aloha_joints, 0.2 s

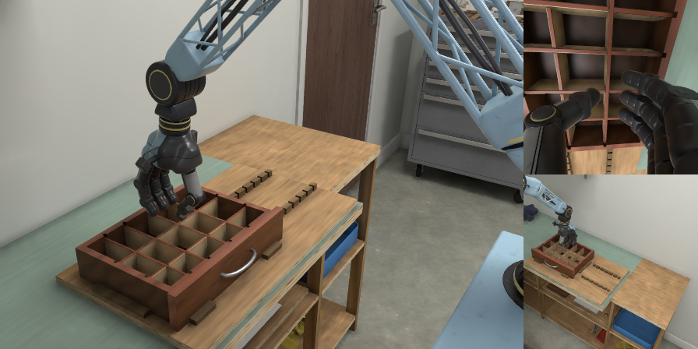R joints -7 36 -4 100 3 38 -2, 773 48 135, 12 0 -99, 99 6 12, 26, tips 0 -27 176, 30 23 178, 0 23 178, -30 23 178. Torso joints 468. Base. Camera 60 725 700, 52 -73 -45, -81 -59 1
[-0.117, 0.626, -0.066, 1.738, 0.057, 0.659, -0.035, 0.17, 0.000, -0.027, 0.176, 0.030, 0.023, 0.178, 0.000, 0.023, 0.178, -0.030, 0.023, 0.178, 0.468, 0.000, 0.000, 0.000]

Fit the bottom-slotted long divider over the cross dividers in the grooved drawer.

[-0.108, 0.559, -0.069, 1.730, 0.052, 0.738, -0.043, 0.31, 0.000, -0.039, 0.176, 0.030, 0.035, 0.178, 0.000, 0.035, 0.178, -0.030, 0.035, 0.178, 0.468, 0.000, 0.000, 0.000]
